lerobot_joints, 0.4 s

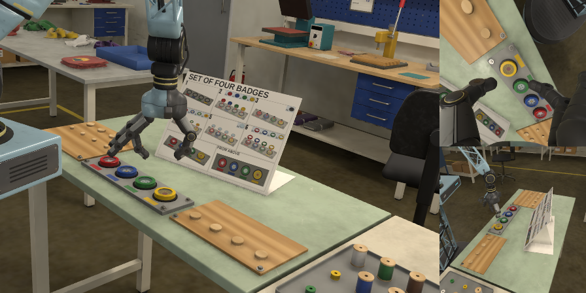R joints 39 31 33 129 -36 29 -105, 544 -92 133, 0 0 -100, -61 79 0, 62, tips 0 -44 168, 30 125 157, 0 42 171, -30 124 157. Torso joints 606. Camera -482 -787 615, 83 43 -34, 49 -87 9
{"j1.pos": 38.9, "j2.pos": 31.2, "j3.pos": 32.9, "j4.pos": 129.1, "j5.pos": -36.2, "j6.pos": 28.7, "j7.pos": -104.7, "grip.pos": 41, "thumb_x.pos": 0.0, "thumb_y.pos": -43.6, "thumb_z.pos": 168.4, "index_x.pos": 30.3, "index_y.pos": 124.6, "index_z.pos": 156.8, "middle_x.pos": 0.0, "middle_y.pos": 41.9, "middle_z.pos": 171.4, "ring_x.pos": -30.3, "ring_y.pos": 124.4, "ring_z.pos": 157.0, "t1.pos": 606.4}

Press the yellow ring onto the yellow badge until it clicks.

{"j1.pos": 41.5, "j2.pos": 28.8, "j3.pos": 35.8, "j4.pos": 129.7, "j5.pos": -33.3, "j6.pos": 30.8, "j7.pos": -107.1, "grip.pos": 52, "thumb_x.pos": 0.0, "thumb_y.pos": -52.9, "thumb_z.pos": 176.0, "index_x.pos": 30.3, "index_y.pos": 124.3, "index_z.pos": 157.1, "middle_x.pos": 0.0, "middle_y.pos": 50.5, "middle_z.pos": 178.2, "ring_x.pos": -30.3, "ring_y.pos": 124.4, "ring_z.pos": 156.9, "t1.pos": 606.3}
